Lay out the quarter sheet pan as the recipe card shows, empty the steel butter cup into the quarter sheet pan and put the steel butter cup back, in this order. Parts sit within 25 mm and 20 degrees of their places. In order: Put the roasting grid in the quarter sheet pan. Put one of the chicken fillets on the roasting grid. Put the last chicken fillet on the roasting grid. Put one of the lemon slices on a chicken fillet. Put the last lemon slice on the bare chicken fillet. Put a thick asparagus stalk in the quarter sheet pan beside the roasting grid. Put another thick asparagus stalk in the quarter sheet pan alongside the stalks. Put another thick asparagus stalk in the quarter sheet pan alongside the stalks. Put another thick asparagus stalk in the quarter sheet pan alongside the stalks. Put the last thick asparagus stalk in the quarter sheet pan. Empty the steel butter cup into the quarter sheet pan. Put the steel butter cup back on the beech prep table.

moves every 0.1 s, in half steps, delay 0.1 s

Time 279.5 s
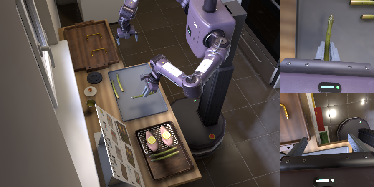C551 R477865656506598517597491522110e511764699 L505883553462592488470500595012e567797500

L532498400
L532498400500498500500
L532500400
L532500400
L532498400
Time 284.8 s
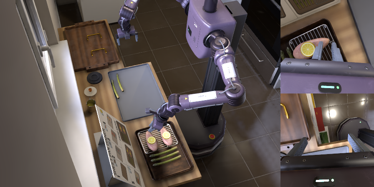C551 R477865656506598517597491522110e511764699 L511883499459591509521500598022e612797489

L450496601499532503500
L454498603501532502500
L453498602501530502500
L452498600501530502500
L453498602501532502500
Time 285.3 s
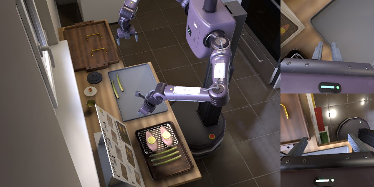C551 R477865656506598517597491522110e511764699 L497883527462590521549500587022e594799490

L453498602501532502500
L453498602501530502500e411504533
L453496599501530502500
L453496599501530502500
L453498599501530502500
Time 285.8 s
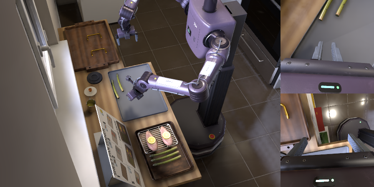C551 R477865656506598517597491522110e511764699 L483883554469589532573500569022e571801498

L454498601501532502500
L453498599501532502500
L455498598501530502500
L456504595501530502500
L461512588501528502500
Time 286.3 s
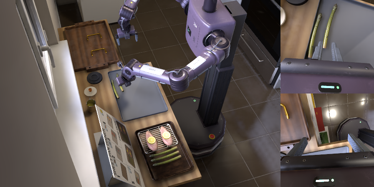C551 R477865656506598517597491522110e511764699 L469883582480589541590500544022e549802516

L469522566501522502500
L481528543501516502500
L493518520501510502500
hold
hold
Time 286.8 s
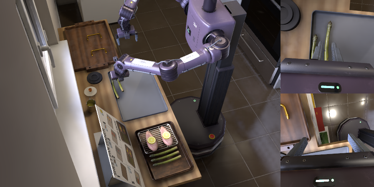C551 R477865656506598517597491522110e511764699 L463889596487588545596500528022e538804534

hold
hold
hold
L503500498
L505500497
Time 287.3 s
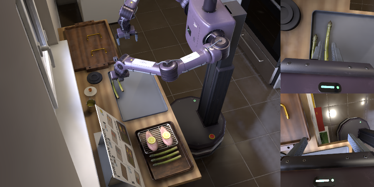C551 R477865656506598517597491522110e511764699 L463889596486588545596501529022e538804533

hold
L503498498
hold
hold
L503510501500498500500
L504522502
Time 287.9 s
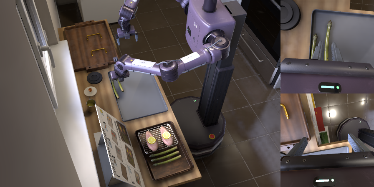C551 R477865656506598517597491522110e511764699 L463889595486588545596501529022e538804533

L503530501
L502530499
L504524500
L504514500500500500500
L503506498
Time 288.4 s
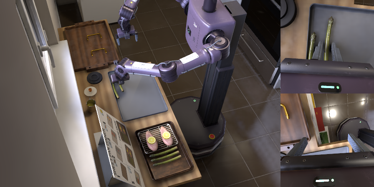C551 R477865656506598517597491522110e511764699 L463897596486588545596500529022e538808535

hold
hold
L504500500500500500486
hold
hold
hold
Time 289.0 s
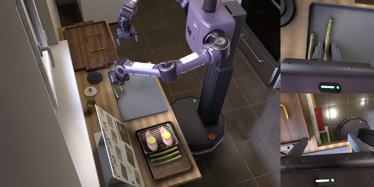C551 R477865656506598517597491522110e511764699 L463898596486589544596500529022e537808536

hold
hold
hold
L502498499500500500496
hold
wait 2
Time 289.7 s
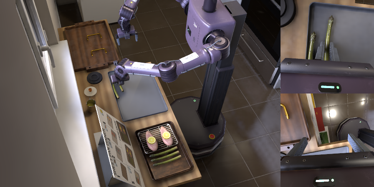C551 R477865656506598517597491522110e511764699 L463898596486589544596500529012e537808536

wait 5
L505498497
hold
hold
hold
L504474500
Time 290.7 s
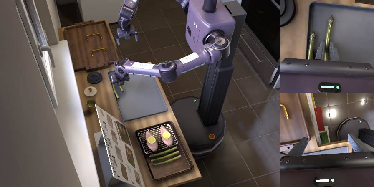C551 R477865656506598517597491522110e511764699 L463898596486589544596500529012e537808536

L506452494500496500500
L513436474500486500500
L526436453502478499500
L537454428503474501500
L547480410500472500500
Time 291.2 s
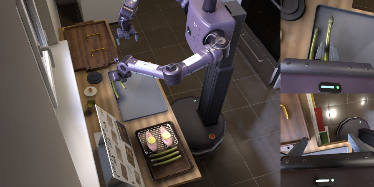C551 R477865656506598517597491522110e511764699 L466884589481588543591500541012e542803525

L550494404500472500500
L549500405500472500500
L549500405500472500500
L549498405500472500500
L550500404502470499500
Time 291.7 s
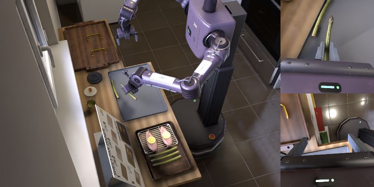C551 R477865656506598517597491522110e511764699 L479883562469588536576501565012e562803503

L550500404502470499500e576492460
L549498402499472498500e571486468
L549498405499472498500
L549500405500472500500
L549500405498472501500
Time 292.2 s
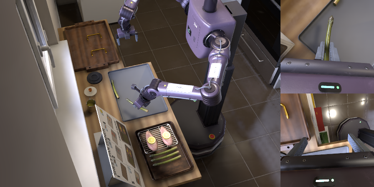C551 R477865656506598517597491522110e511764699 L491883537462588527558499582012e585800492

L549498405500470500500
L550498406500470500500
L550498404500472500500
L550498404500472500500
L550500406500472500500
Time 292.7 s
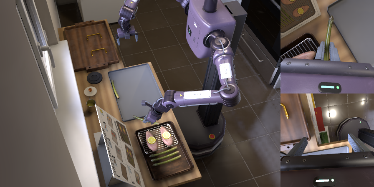C551 R477865656506598517597491522110e511764699 L506883507455588515530500595012e606798489

L549500405498472501500
L550498404497470499500
L551498405499470498500
L551498405500472500500
L550498404500472500500
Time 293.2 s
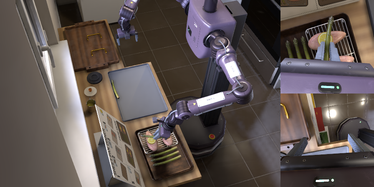C551 R477865656506598517597491522110e511764699 L518883482454589502505500600012e621795490

L550498404500470500500
L550496406498470501500
L550500411498472501500
L546506420500476500500
L535512438499480498500
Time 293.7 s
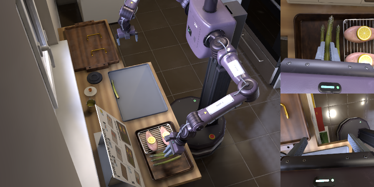C551 R477865656506598517597491522110e511764699 L533884453454588489475500597012e627793492

L524516458499486498500
L512510481498492501500
hold
hold
hold
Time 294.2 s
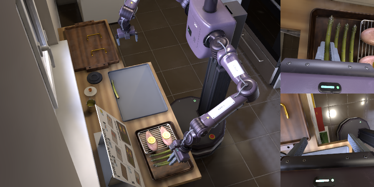C551 R477865656506598517597491522110e511764699 L537887445456588484467500594012e627793492

hold
hold
L498498504
L497498506
hold
hold
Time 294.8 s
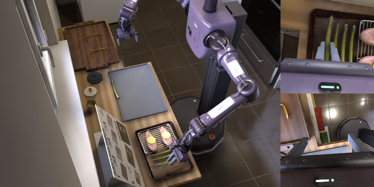C551 R477865656506598517597491522110e511764699 L537887446456588484467500594012e627793492

hold
L503512501
L501528502
L499538503
L501538502
L504530502
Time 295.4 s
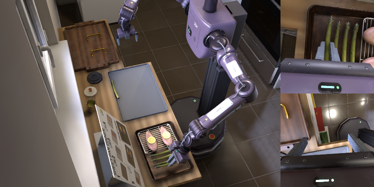C551 R477865656506598517597491522110e511764699 L537892446456588484467500594012e624794491

L502520503500500500510
L502510503500500500505
hold
hold
hold
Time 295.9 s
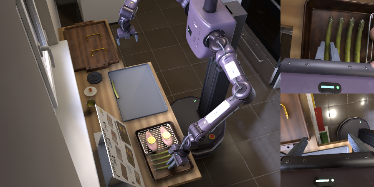C551 R477865656506598517597491522110e511764699 L537898446456588485467500594015e622796491

hold
hold
hold
L501476502
L498452508500502500504
L487434526500514500500
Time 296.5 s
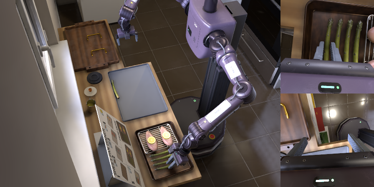C551 R477865655506598517597491522110e511764699 L537894446455588485467500594017e623795491

L474432550500524500500
L459454573500528500500
L446480589500530500500
L442494596500532500500
L443498598500532500500
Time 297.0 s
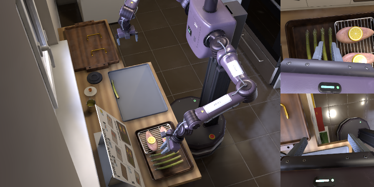C551 R477865656506598517597491522110e511764699 L526883463453588495491500600021e625793491

L442498596500530500500
L443498598500530500500
L445498597500530500500
L445496597500532500500
L443498598500532500500e435514496
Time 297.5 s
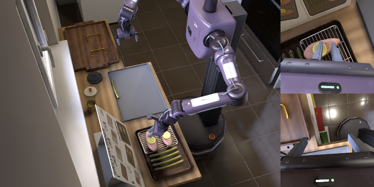C551 R477865656506598517597491522110e511764699 L510883490454588509520500598021e615797490

L443498598500530500500e430512499
L445496597500530500500e428512503
L447498596500530500500
L447498596501530502500
L447498596501530502500
